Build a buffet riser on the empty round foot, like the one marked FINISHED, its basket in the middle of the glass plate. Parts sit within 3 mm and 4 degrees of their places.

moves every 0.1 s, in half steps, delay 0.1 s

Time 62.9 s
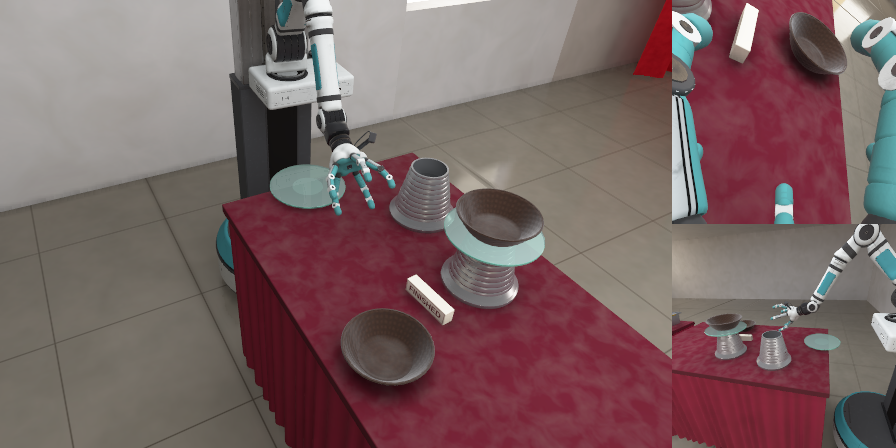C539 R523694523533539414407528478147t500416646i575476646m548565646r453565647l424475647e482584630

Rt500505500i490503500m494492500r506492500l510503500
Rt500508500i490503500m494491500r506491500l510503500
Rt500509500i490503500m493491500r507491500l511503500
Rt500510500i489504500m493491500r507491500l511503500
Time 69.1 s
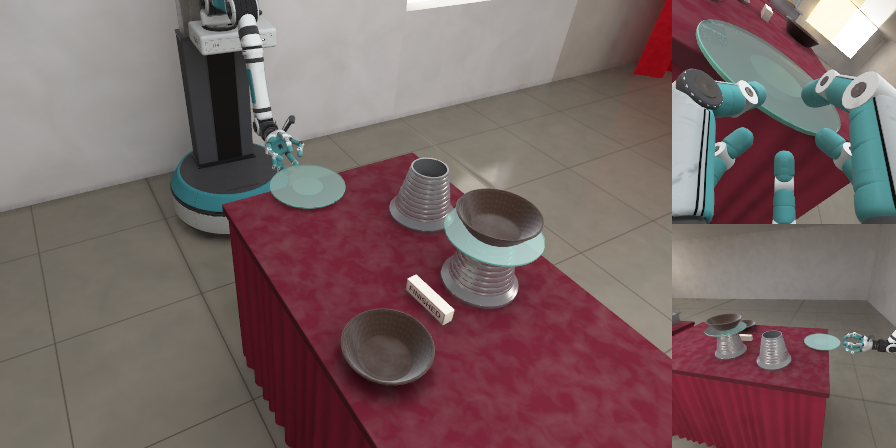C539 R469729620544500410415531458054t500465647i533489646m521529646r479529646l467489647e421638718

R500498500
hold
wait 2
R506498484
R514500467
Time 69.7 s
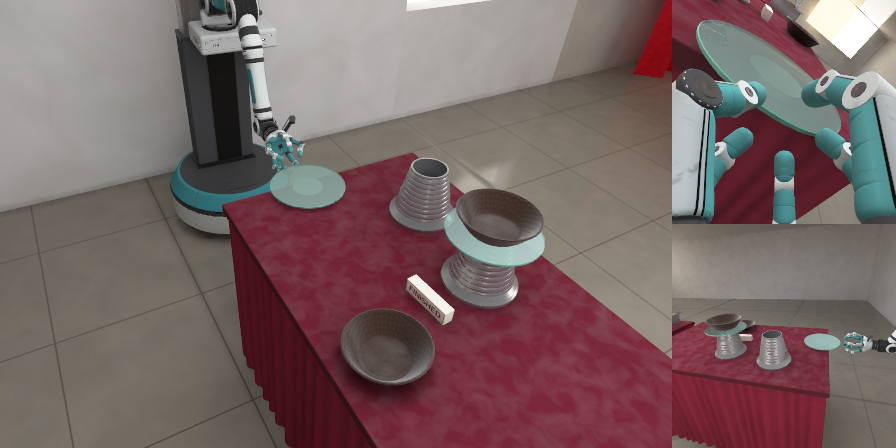C539 R469729620544500410415531458054t500465647i533489646m521529646r479529646l467489647e421639718

R517502457501500502500
R518500454
R517496457
R516498464
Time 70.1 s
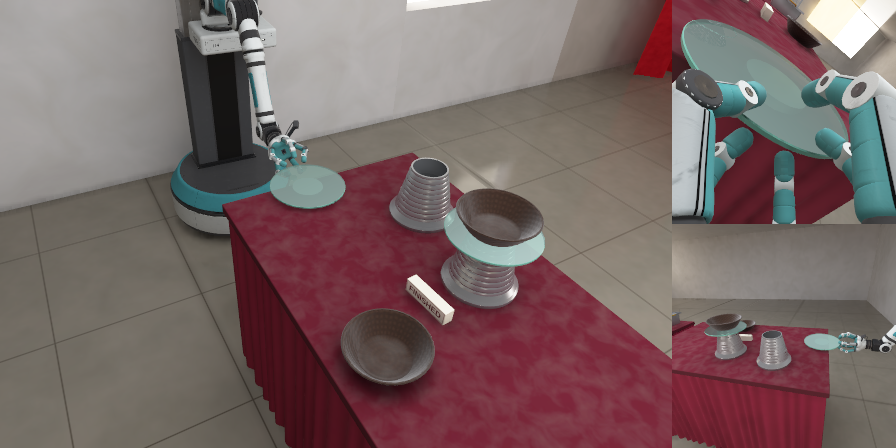C539 R474730609544500410414530458054t500465647i533489646m521529646r479529646l467489647e422645717

R513498472
R510498478t500502500i499500500m499499500r501499500l502501500
R505500487t500505500i496501500m498496500r502496500l505502500
R502502495t500506500i494502500m497495500r503495500l506502500
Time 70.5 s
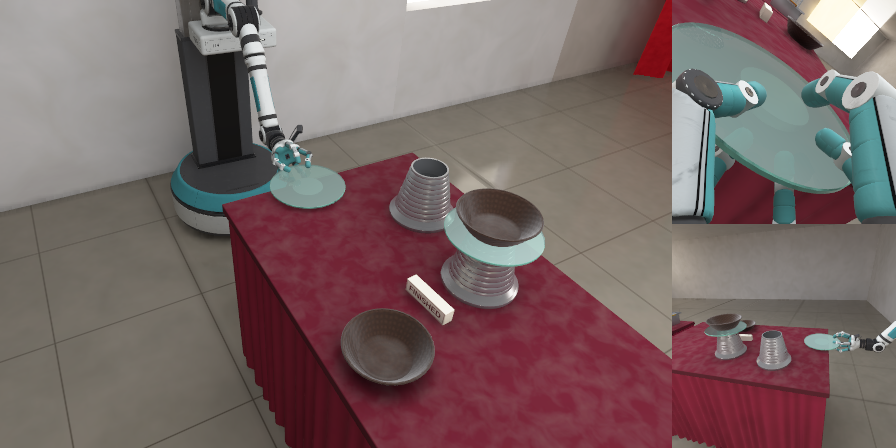C539 R477730604544500410414530458053t500466647i533489646m520528646r480528646l468490647e422649717

R499504498t500508500i492503500m495493500r505493500l508502500
R499504498t500505500i490503500m494492500r506492500l505501500
R498502501t500505500i495502500m497496500r503496500l505502500
Rt500505500i495502500m497496500r503496500l505502500
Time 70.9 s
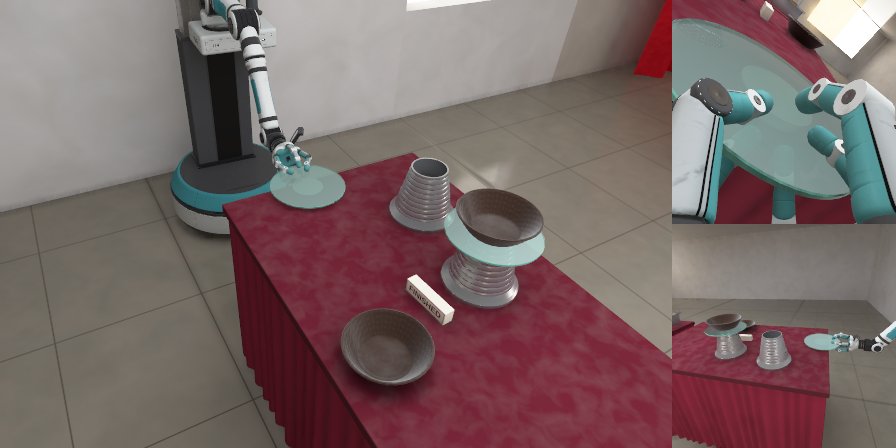C539 R477731603544500410414530458035t500474647i524492647m515520647r485520647l475492647e422651717

Rt500506498i493502497m495494497r505494497l508503497
R498498501t500513493i481506490m488484490r512484490l519506490
Rt500515492i480507488m487482488r513483488l520506488
Ri486505492m490487491r509487492
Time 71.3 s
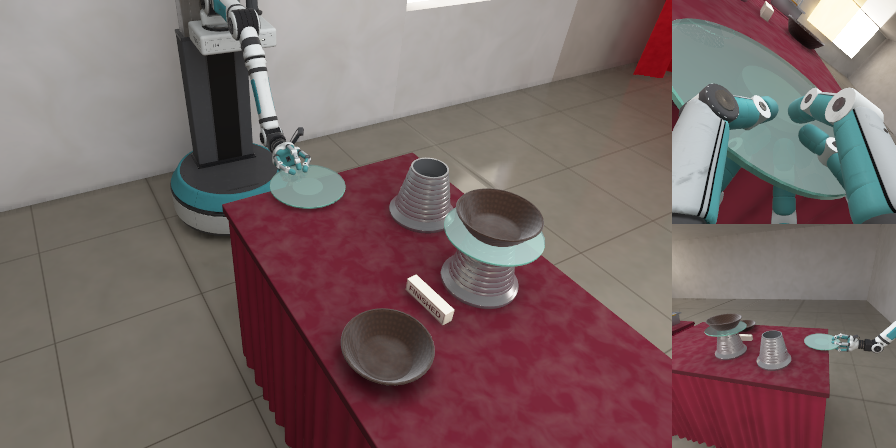C539 R477731603544500410414530458015t500482644i511496641m509511643r491512643l486496643e422651717

Rt500512493i491504494m489488490r510486489l516505489
Rt500514491i489505492m488486487r513483486l520506486
Rt500517489i486506489m486483484r515480482l523506483
R496498502499500498500t500521486i482507484m483480479r518476477l528507478
R498490501494500496500t500523484i479508481m481478476r519474473l530508474
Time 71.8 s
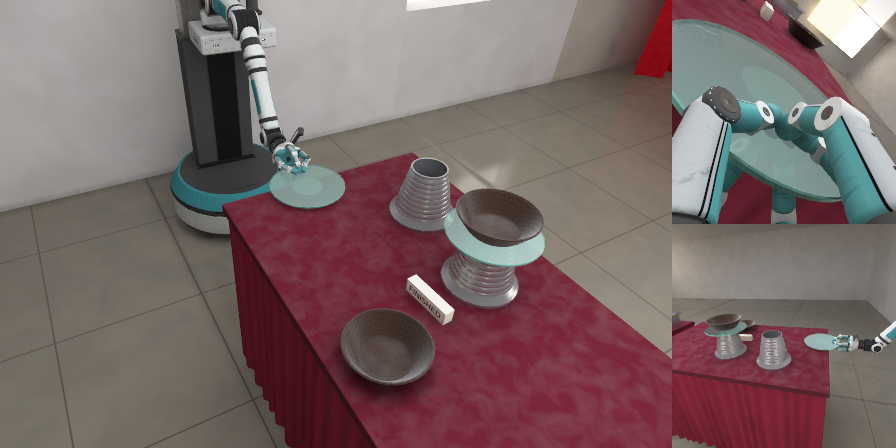C539 R477731603544500410415531458010t500485643i504497638m508507641r491511642l487497642e422651717

R498484501486500493500t500522484
R498476501482500491500m482479476
R498470501482500491500
R498468501485500491500
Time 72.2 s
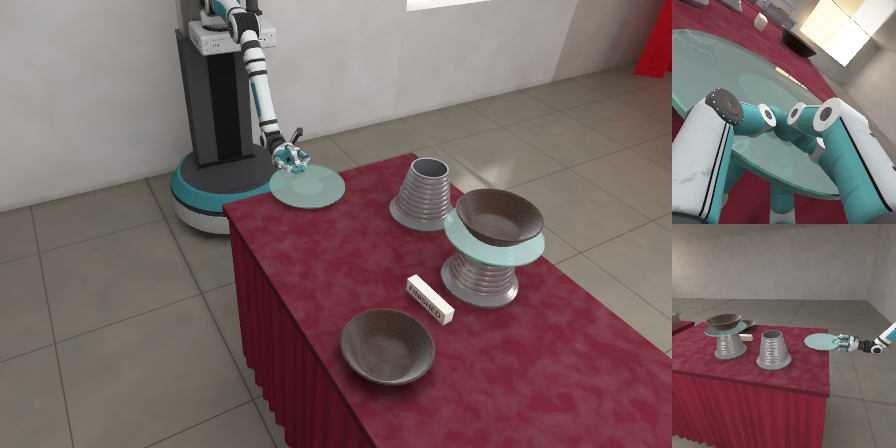C539 R477729603544490411416532456009t500487642i504497638m508506641r490510642l486500642e422655717

R500464500488500492500l532505474
R500454500
R502444499494500496500
R509430500
